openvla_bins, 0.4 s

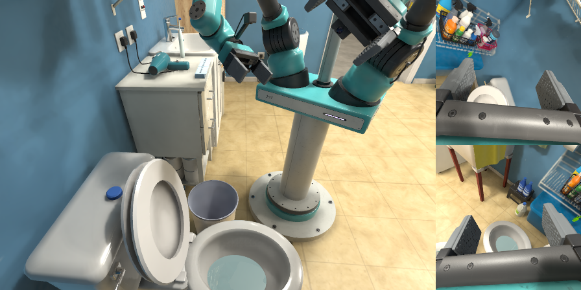R 94 -181 607, 51 77 -39, -72 13 -68, 93. L 175 -168 324, -68 59 -44, -66 -75 1, 94. Camera 868, -2 -79 -61

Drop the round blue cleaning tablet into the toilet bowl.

102 190 108 172 138 128 233 128 128 128 128 128 128 255
